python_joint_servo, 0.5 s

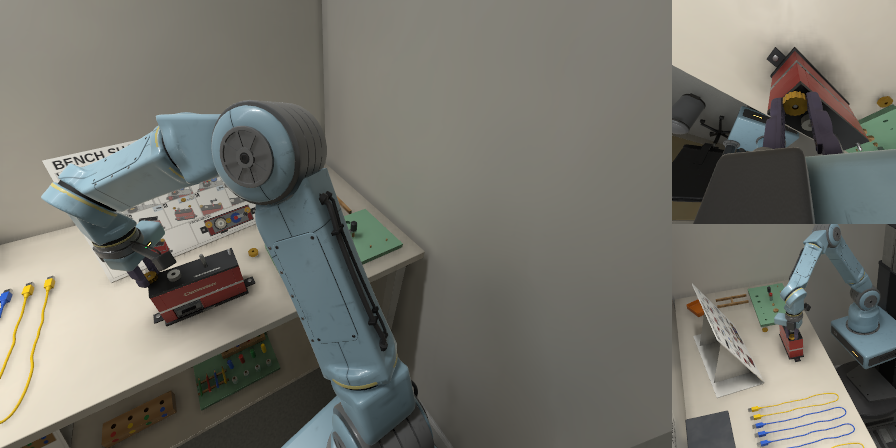R joints 8 27 42 96 -41 76 -25, 516 184 116, 0 0 -100, 68 -73 0, 23. Torso joints 352. Base. Camera 5 130 550, 59 -50 -64, -64 -76 0
arm.servo_j([0.139, 0.467, 0.737, 1.674, -0.715, 1.332, -0.431])
arm.gripper.move(0.023)
torso.move(0.352)
base.move(0.000, 0.000, 0.000)

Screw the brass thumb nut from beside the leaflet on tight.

arm.servo_j([-0.003, 0.450, 0.532, 1.634, -0.619, 1.325, 0.510])
arm.gripper.move(0.014)
torso.move(0.351)
